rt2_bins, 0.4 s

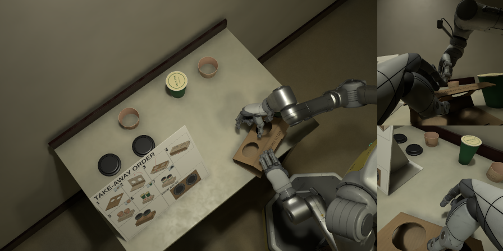R 495 96 107, -30 38 -87, 95 17 -26, 50, tips 11 5 134, 16 96 135, 7 47 80, -11 43 71. L 359 112 103, 64 -54 -55, -71 -12 -70, 32, tips 15 -27 134, 24 -75 135, 6 -75 136, -11 -75 131. Base. Camera 238 661 1785, 25 -24 -94, -73 -68 -2

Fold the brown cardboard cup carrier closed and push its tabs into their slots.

0 122 127 117 128 128 128 133 128 128 128 128 128 128 128 128 128 128 128 128 128 128 128 128 128 128 176 128 128 128 128 128 128 128 128 128 128 128 128 128 128 128
